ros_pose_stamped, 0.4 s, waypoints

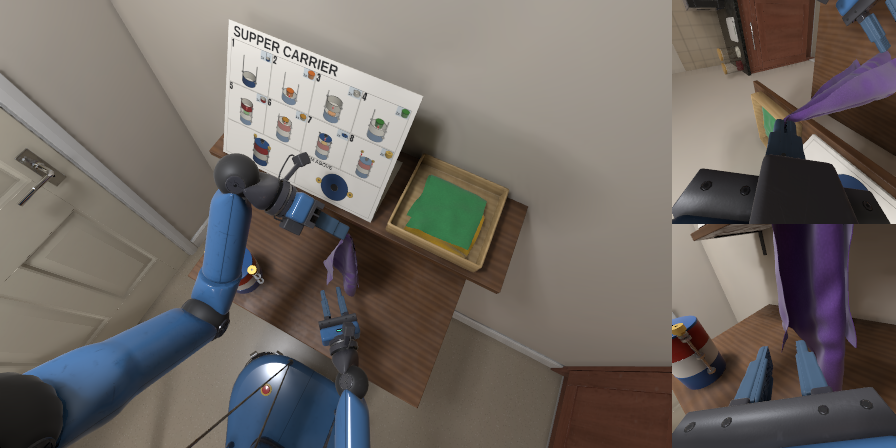R 448 28 162, 74 63 -25, 65 -76 0, 31. L 521 48 432, 18 -81 -56, 22 59 -78, 2. Base. Camera 293 -51 1037, 36 17 -92, 47 -88 2
right_pose: {position: {x: 0.4482, y: 0.0282, z: 0.1621}, orientation: {x: -0.740, y: -0.275, z: -0.576, w: 0.212}}
right_gripper: {position: 0.0309}
left_pose: {position: {x: 0.5214, y: 0.0485, z: 0.4316}, orientation: {x: 0.055, y: 0.881, z: -0.451, w: 0.131}}
left_gripper: {position: 0.0018}
base: {forward: 0.0000, left: 0.0000, turn_left: 0.000}

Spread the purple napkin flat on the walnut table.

right_pose: {position: {x: 0.4602, y: 0.0367, z: 0.1575}, orientation: {x: -0.734, y: -0.272, z: -0.584, w: 0.215}}
left_pose: {position: {x: 0.5213, y: 0.0484, z: 0.4317}, orientation: {x: 0.056, y: 0.881, z: -0.451, w: 0.131}}
left_gripper: {position: 0.0033}
base: {forward: 0.0001, left: 0.0000, turn_left: 0.000}
